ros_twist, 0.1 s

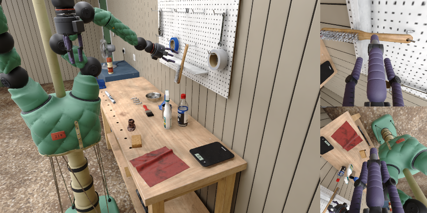R 390 100 652, 0 0 -100, 10 -99 0, 29. L -2 707 516, 0 91 -41, -48 36 80, 55. Camera 1256 78 832, -83 35 -43, 40 92 -3

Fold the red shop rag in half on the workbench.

right_twist: {linear: {x: -0.016, y: 0.038, z: -0.059}, angular: {x: -0.02, y: 0.01, z: 0.05}}
right_gripper: {position: 0.029}
left_twist: {linear: {x: 0.001, y: -0.032, z: 0.001}, angular: {x: -0.45, y: 0.00, z: -0.02}}
left_gripper: {position: 0.055}
